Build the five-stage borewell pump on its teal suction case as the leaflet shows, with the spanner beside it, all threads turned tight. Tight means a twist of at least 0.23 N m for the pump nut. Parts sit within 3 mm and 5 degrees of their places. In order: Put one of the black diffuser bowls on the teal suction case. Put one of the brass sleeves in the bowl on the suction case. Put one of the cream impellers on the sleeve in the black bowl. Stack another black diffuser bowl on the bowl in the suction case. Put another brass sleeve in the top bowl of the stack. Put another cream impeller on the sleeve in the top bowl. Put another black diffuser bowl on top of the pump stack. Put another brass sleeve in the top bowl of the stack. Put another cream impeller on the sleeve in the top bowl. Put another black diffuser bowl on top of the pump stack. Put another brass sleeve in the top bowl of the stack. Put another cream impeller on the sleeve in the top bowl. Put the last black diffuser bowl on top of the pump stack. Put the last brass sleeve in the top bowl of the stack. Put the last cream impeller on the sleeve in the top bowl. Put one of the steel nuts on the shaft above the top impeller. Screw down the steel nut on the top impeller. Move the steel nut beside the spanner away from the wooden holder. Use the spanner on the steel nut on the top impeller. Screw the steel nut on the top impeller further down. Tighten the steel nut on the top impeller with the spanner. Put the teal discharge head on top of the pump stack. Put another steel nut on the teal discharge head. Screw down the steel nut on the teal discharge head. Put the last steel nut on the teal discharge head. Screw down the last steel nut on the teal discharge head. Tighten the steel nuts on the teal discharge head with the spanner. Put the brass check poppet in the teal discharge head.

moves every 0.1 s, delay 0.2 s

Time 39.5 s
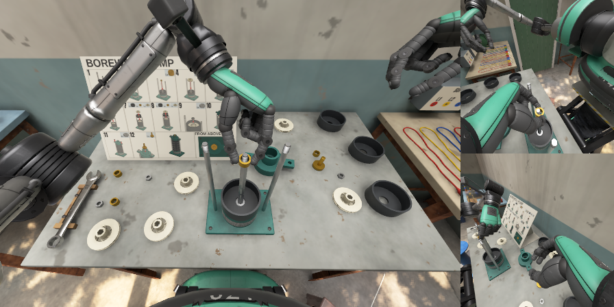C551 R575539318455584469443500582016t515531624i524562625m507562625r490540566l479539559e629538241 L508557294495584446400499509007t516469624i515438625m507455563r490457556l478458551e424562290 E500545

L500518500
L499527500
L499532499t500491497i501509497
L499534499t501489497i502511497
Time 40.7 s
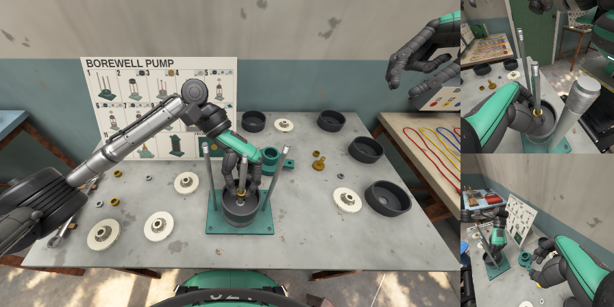C551 R575540318455584469443500582016t515531624i524562625m507562625r490540566l479539559e629538241 L507590294495584446400499509005t515467624i516439625m507455563r490457556l478458551e420574281 E500545

hold
Li503515495
Lt502485495
hold
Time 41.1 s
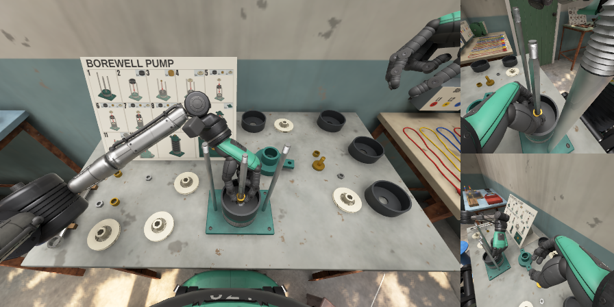C551 R575540318455584469443500582016t515531624i524562625m507562625r490540566l479539559e629538241 L508594294495584446400499508005t516468624i516440625m507455563r490457556l478458551e420576279 E500545

Lt502484495i501516495
Lt501492498i500508498
Lt500501500i501500500
Li501500500
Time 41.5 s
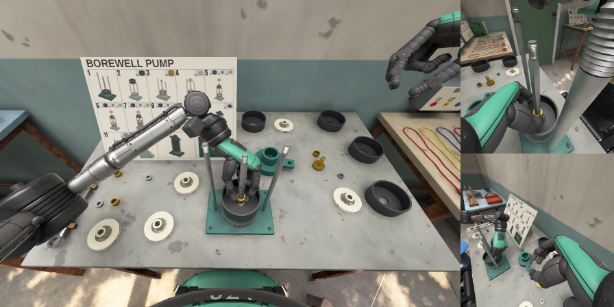C551 R575540318455584469443500582016t515531624i524562625m507562625r490540566l479539559e629538241 L507594294495584446400499508005t516467624i515439626m507455563r490457556l478458551e420576279 E500545

Lt500502500i501499500
Lt500502500i500498500
Lt500502500i500498499
Lt500505500i499495499m500501504r500502504l501502502
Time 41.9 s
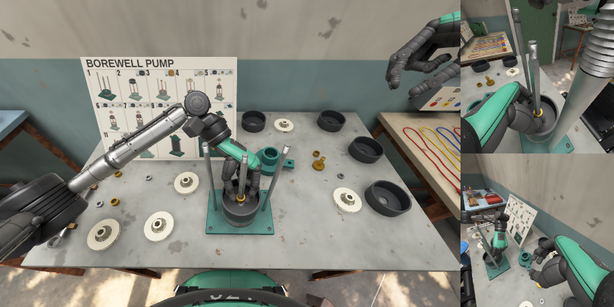C551 R575540318455584469443500582016t515531624i524562625m507562625r490540566l479539559e629538241 L507594294495584446400499508009t515470624i517437626m507455563r490457556l478458551e420576279 E500545

Li499495500m500502507l500501503
Lm500501507r500502507l501502505
Lm500500506l500501504
Lm500500502r500500504
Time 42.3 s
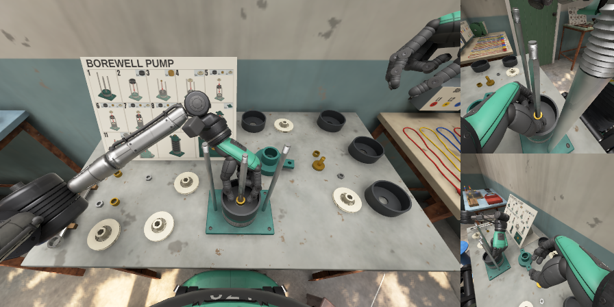C551 R575540318455584469443500582016t515531624i524562625m507562625r490540566l479539559e629538241 L507594294495584446400499508015t515475624i516432625m507457569r490459560l478460555e420576279 E500545

Lm500500502r500500503l500500502
Lm500500502r500500503
Lr500500503l500500502
Lr500500503
L500495500l501500501
L500486500
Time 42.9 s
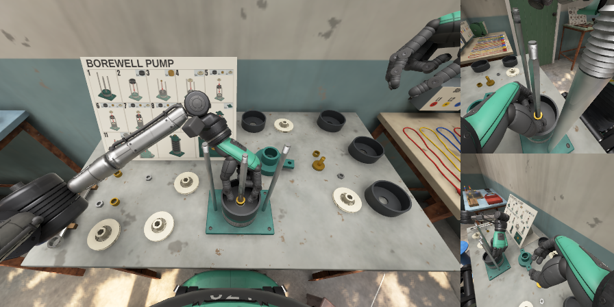C551 R575540318455584469443500582016t515531624i524562625m507562625r490540566l479539559e629538241 L507594294495584446400499508016t515475624i516431625m507457574r490460567l478460559e420576279 E500545

L500477504r500500499l501501500
L501472511r500500498
L494476518t500503500i500497500
L480487523501500500500
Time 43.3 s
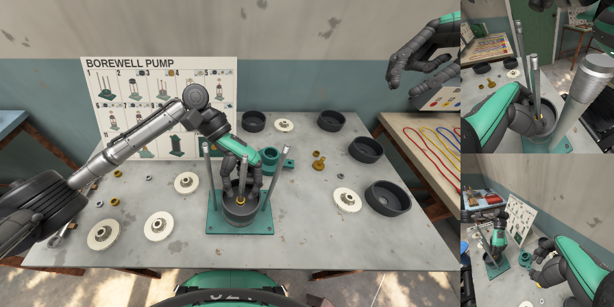C551 R575540318455584469443500582016t515531624i524562625m507562625r490540566l479539559e629538241 L507589295495584446400499508016t515475624i516431625m507457574r490460568l479461559e420575281 E500545

L464500523502499500500
L454510520502498499500i499500500
L451518511501498499500
L452524501499498500500
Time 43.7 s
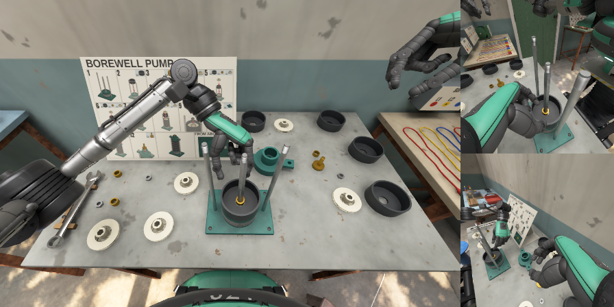C551 R575540318455584469443499582016t515531624i524562625m507562625r490540566l479539559e629538241 L500583303495585447400499508020t515478624i516429625m507457574r490460566l479461559e418571283 E500545

L455527491497498501500
L458528482496498501500e466499468
L459525475497498500500
L459522470499498500500
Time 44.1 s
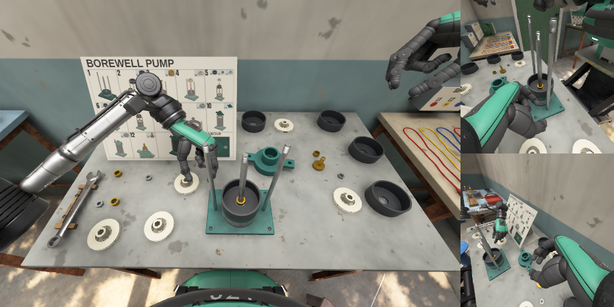C551 R575540318455584469443500582016t515531624i524562625m507562625r490540566l479539559e629538241 L479594303498584446400500504020t515478624i515429625m507457574r490460566l479461559e402572269 E500545

L460518470500498500500
L464515472501499500500
L471511478501499500500
L481507484
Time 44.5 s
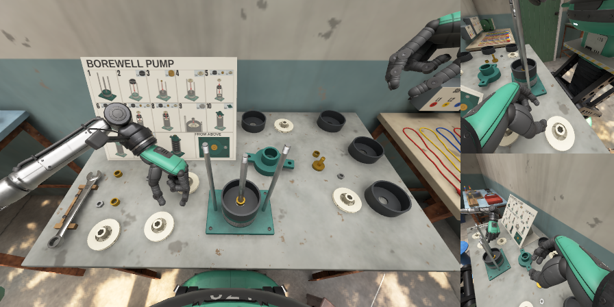C551 R576540318455584469443499582016t515531624i524562625m507562625r490540566l479539559e629538241 L464602293499583445400500501020t515478624i515429625m507457574r490460566l479461559e391569257 E500545

L489504491
L494502495
L496501498
L498500499
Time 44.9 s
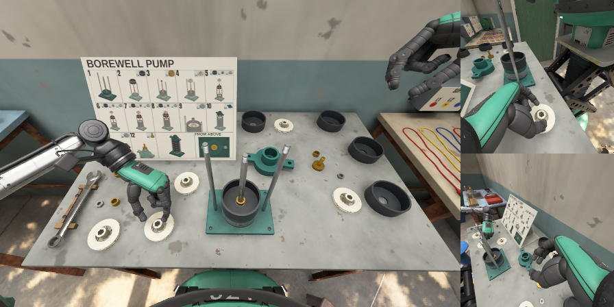C551 R576540318455584469443500582016t515531624i524562625m507562625r490540566l479539559e629538241 L455606286500584446400500501020t515478624i515429625m507457574r490460566l479461559e383563247 E500545

hold
hold
L500500500
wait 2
L500501499500496500500
L499502499500492500500
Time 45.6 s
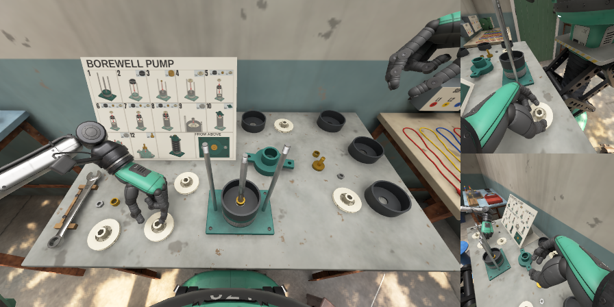C551 R575540318455584469443500582016t515531624i524562625m507562625r490540566l479539559e629538241 L455606286500584446400500501020t515478624i515429625m507457574r490460566l479461559e383562247 E500545

L499503499500489500500
L500504499500489500500
L501507499500492500500
L502507499500496500500
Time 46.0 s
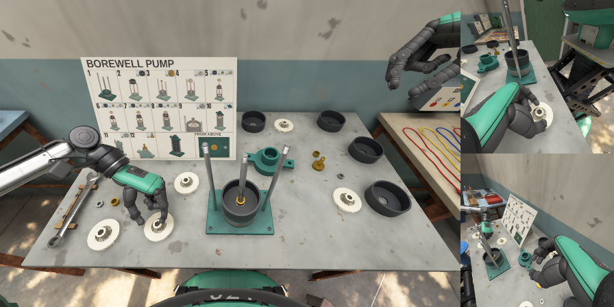C551 R575540318455584469443500582016t515531624i524562625m507562625r490540566l479539559e629538241 L455607285506584446401500490020t515478624i515429625m507457574r490460566l479461559e381560244 E500545

L502505499
hold
hold
hold
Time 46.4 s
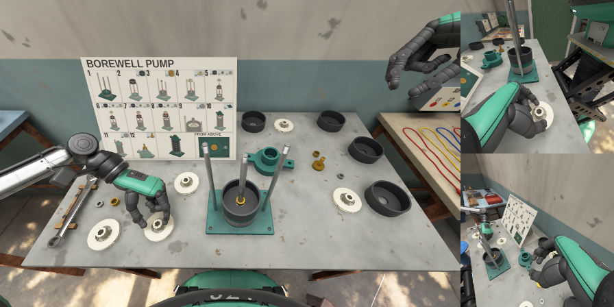C551 R575540318455584469443500582016t515531624i524562625m507562625r490540566l479539559e629538241 L455609285509584446401500484020t515478624i515429625m507457574r490460566l479461559e380559242 E500545

L500501500
L501503500
L502504500
L502504500
L502504500
L502504500
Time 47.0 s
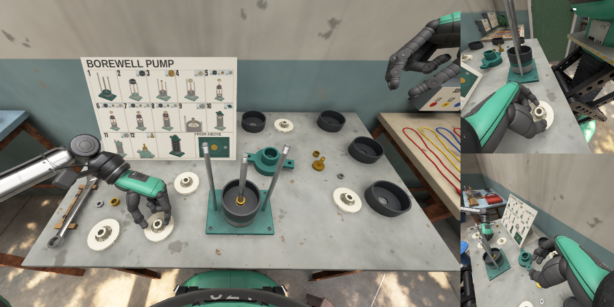C551 R575540318455584469443500582016t515531624i524562625m507562625r490540566l479539559e629538241 L456610285508584446401500484020t515478624i515429625m507457574r490460566l479461559e380560242 E500545

L502505499
L502505499
L499500500i500499500
hold
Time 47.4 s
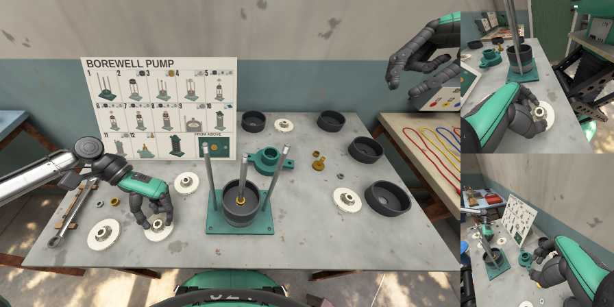C551 R575540318455584469443500582016t515531624i524562625m507562625r490540566l479539559e629538241 L457612285509584446401500484020t516478624i515430625m507457574r490460566l479461559e381561243 E500545

Li500498500
L500500499
Lt499499500
hold
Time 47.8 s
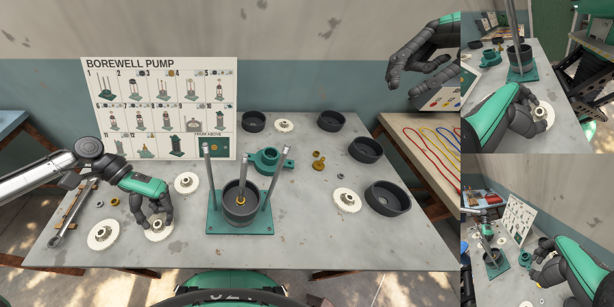C551 R575540318455584469443500582016t515531624i524562625m507562625r490540566l479539559e629538241 L456612285509584446401500484020t516478624i515429625m507457574r490460566l479461559e381561243 E500545

Lt499496500i500504500
hold
Lt500496500i500504500
Lt500496500i500504500
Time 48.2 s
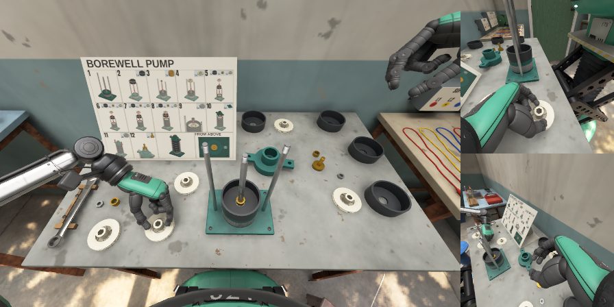C551 R575540318455584469443500582016t515531624i524562625m507562625r490540566l479539559e629538241 L456612285508584446401500484018t516476624i515430625m507457574r490460566l479461559e381561243 E500545

Li500504500
Lt499496500i500505500
Li500499500
Lt499496500
